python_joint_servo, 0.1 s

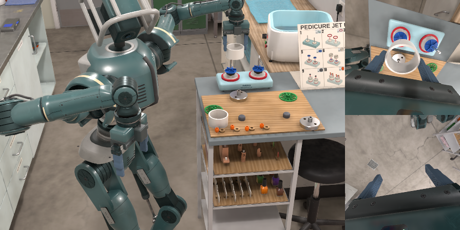R joints 14 111 10 120 -60 100 -148, 299 -376 291, 0 0 -100, 0 100 0, 110. L joints 83 114 -70 99 95 -103 -73, 223 607 205, 0 0 -100, 86 51 0, 79. Torso joints 429. Base. Camera 873 -1181 1040, -41 74 -53, 89 46 -4
right.servo_j([0.247, 1.939, 0.171, 2.100, -1.040, 1.738, -2.582])
right.gripper.move(0.110)
left.servo_j([1.444, 1.988, -1.218, 1.733, 1.666, -1.795, -1.266])
left.gripper.move(0.079)
torso.move(0.429)
base.move(0.000, 0.000, 0.000)

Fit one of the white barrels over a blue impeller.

right.servo_j([0.239, 1.944, 0.178, 2.096, -1.037, 1.736, -2.584])
left.servo_j([1.388, 2.060, -1.301, 1.754, 1.677, -1.666, -1.320])
left.gripper.move(0.074)
torso.move(0.428)
